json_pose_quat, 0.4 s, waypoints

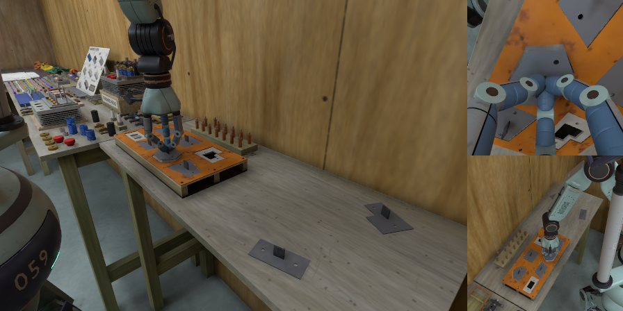R 186 344 28, 0 0 -100, 77 64 0, 0, tips 0 -8 146, 4 4 146, -6 4 146. Base. Camera 343 -292 289, 2 91 -42, 100 -3 -2
{"arm": {"position": [0.186, 0.344, 0.028], "rotation": [0.000, -0.424, -0.906, -0.002], "gripper": 0.000, "thumb": [0.000, -0.008, 0.146], "index": [0.004, 0.004, 0.146], "middle": [-0.006, 0.004, 0.146]}, "base": [0.000, 0.000, 0.000]}

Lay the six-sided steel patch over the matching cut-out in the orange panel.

{"arm": {"position": [0.183, 0.344, 0.025], "rotation": [0.001, -0.404, -0.915, -0.002], "gripper": 0.043, "thumb": [0.000, 0.022, 0.124], "index": [-0.031, -0.018, 0.109], "middle": [0.027, -0.016, 0.112]}}
